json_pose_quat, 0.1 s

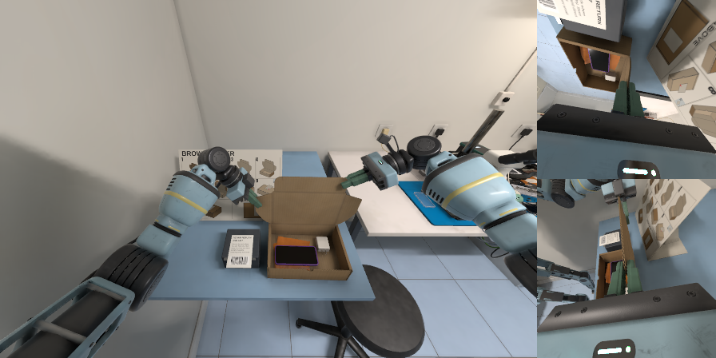R 591 -231 1027, -1 87 -50, 100 1 -2, 6. L 599 37 931, 0 -57 -82, 100 -1 0, 2. Base. Camera 171 0 1381, 78 0 -63, 0 -100 0
{"right": {"position": [0.591, -0.231, 1.027], "rotation": [0.360, -0.613, -0.610, -0.349], "gripper": 0.006}, "left": {"position": [0.599, 0.037, 0.931], "rotation": [0.210, 0.680, 0.671, -0.209], "gripper": 0.002}, "base": [0.000, 0.000, 0.000]}

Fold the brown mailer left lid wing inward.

{"right": {"position": [0.580, -0.231, 1.023], "rotation": [0.275, -0.560, -0.653, -0.429], "gripper": 0.008}, "left": {"rotation": [0.211, 0.679, 0.672, -0.208], "gripper": 0.001}}
